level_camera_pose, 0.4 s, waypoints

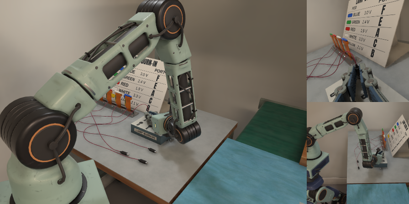R -3 485 898, -41 28 87, 90 -1 43, 10. Camera 554, 1 43 90, 100 -2 0
R499621475459528587590499543010

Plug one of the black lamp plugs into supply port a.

R499626475459529586590499543000
